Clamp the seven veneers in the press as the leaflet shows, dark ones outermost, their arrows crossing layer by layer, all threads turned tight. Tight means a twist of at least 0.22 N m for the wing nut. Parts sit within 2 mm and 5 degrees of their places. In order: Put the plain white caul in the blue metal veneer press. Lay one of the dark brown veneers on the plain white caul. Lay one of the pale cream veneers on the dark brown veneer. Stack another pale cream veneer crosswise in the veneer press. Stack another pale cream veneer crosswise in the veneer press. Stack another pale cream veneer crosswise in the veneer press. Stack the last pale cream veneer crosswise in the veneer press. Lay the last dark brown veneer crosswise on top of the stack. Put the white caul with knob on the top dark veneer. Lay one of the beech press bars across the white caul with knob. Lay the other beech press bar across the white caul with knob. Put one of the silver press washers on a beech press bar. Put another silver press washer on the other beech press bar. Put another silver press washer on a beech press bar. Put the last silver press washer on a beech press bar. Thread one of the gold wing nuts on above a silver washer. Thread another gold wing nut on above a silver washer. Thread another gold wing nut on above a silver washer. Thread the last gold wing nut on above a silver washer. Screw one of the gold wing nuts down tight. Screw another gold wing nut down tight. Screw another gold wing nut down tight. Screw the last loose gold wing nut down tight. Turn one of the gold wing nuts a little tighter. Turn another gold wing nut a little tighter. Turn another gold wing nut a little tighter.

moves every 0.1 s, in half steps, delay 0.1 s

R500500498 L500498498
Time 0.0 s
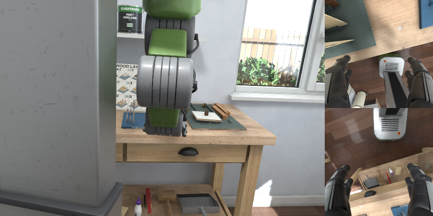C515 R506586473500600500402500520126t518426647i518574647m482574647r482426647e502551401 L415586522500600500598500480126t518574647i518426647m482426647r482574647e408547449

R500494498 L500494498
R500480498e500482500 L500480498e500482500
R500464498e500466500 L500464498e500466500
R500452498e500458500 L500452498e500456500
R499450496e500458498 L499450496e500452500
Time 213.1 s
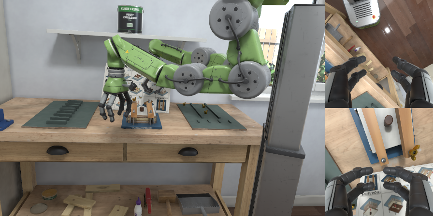C515 R498580602498600501401498516023t519480630i518519630m482519630r482481630e554523547 L458576480500600501443501418060t518538647i518462647m482462646r482538646e523532442

R627512528499482496500
R629514526500482498500
R629518528500484498500
R628520534500484498500
R622522547499482496500
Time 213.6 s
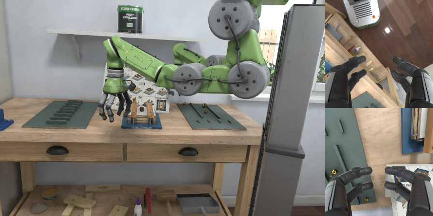C515 R528583609499600500400499502025t519480630i518520630m482520631r482480631e567530543 L458577480500600501443501418060t518538647i518462647m482462646r482538646e523532442

R613522561499482496500
R599522578502482498500
R591522589502482498500
R588520594502482498500
R588520596502482500500
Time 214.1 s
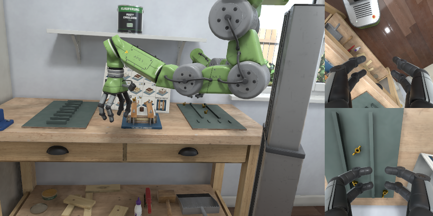C515 R558590633500600499401499483025t519480630i518520630m482520631r482480631e573534558 L458577480500600501443501418060t518538647i518462647m482462646r482538646e523532442

R586522592504484499500
R578526585504484499500
R555538557504488497500
R527550528
R509546506
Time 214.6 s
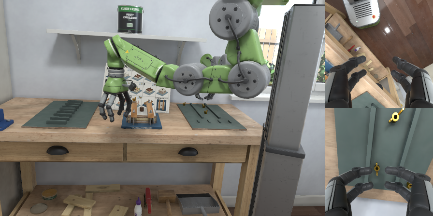C515 R574601652500600499404499472025t519480630i518520630m482520631r482480631e578534575 L458576480500600500443500418060t518538647i518462647m482462646r482538646e523532442

R504530499
R502514498
R502502498
hold
hold
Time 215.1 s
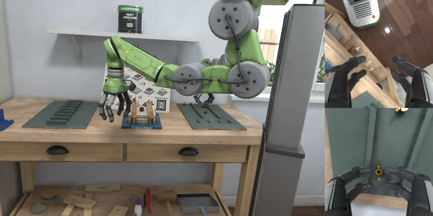C515 R575605652500600500404500472025t519480630i518520630m482520631r482480631e578536575 L458577480500600501443500418060t518538647i518462647m482462646r482538646e523532442

hold
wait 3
R501498496
hold
R499496496
hold
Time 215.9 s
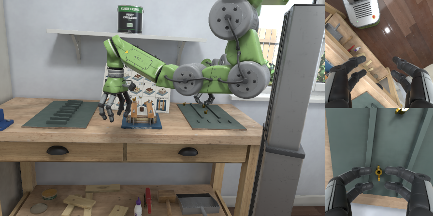C515 R575605652500600500404500472025t519480630i518520630m482520631r482480631e578536575 L458577480500600500443500418060t518538647i518462647m482462646r482538646e523532442

hold
R501506496t500504500i500498500m500497500r500503500
R503512495500500502500t500507500i500495500m500495500r500505500
R501516496r500505500
R502514498i500495500m500495500r500505500
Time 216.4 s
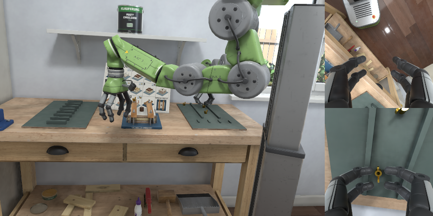C515 R575606651500600500404500472019t519483630i518518630m482517631r482482631e578536574 L458577480500600500443500418060t518538647i518462647m482462646r482538646e523532442

R502506498t500502500i500495500m500495500r500505500
R502500498500500500500t500502500i500495500m500495500r500505500
Rt500503500i500495500m500495500r500505500
Rt500503500i500495500m500495500r500505500
Rt500503500i500495500m500495500r500505500
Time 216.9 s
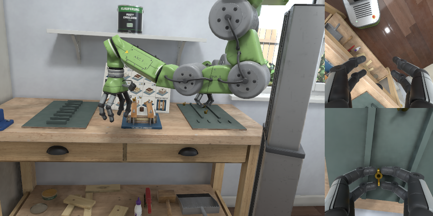C515 R575608651500600500404500472006t519489630i518510630m482510631r482490631e578537575 L458577480500600500443500418060t518538647i518462647m482462646r482538646e523532442

Rt500504500i500495500m500495500r500502500
Rt500499500i500499500m500499499r500501499
Rt500506496i500489493m500488492r500512492
Rt499513490i500479484m500479483r500523483
Rt499518485i500474477m500473476r500528476
